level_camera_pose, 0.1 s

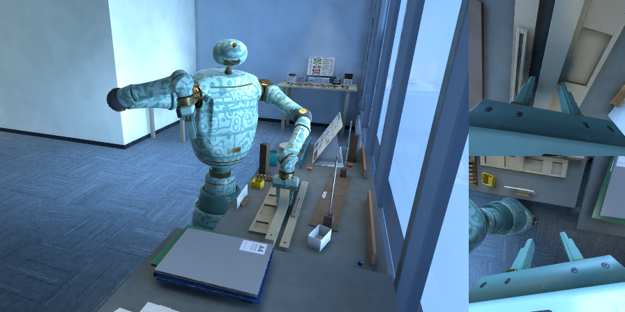R -158 364 1227, 19 98 1, 5 0 -100, 51. L 241 702 1297, 0 100 1, -95 0 32, 45. Base. Camera 744, 1 35 94, 100 -2 0
R461591557519598501505500400051 L560675574500600501405500532045 B500500500

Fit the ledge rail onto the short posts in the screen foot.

L560678574500600500405500532045
